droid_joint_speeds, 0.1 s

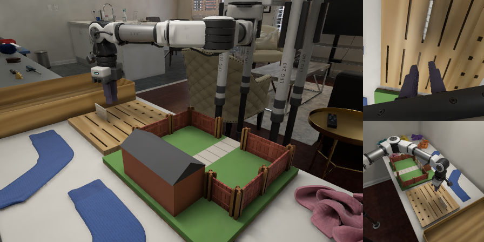R joints -23 93 91 95 87 89 -2, 732 -220 118, 0 0 -100, -94 -35 0, 20. Torso joints 604. Base. Camera 1141 483 406, -67 -60 -43, -67 74 0

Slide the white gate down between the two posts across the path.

[0.29, -0.01, 0.01, -0.22, 0.00, 0.01, 0.63, 0.82, 0.000, 0.000, 0.000, 0.00]
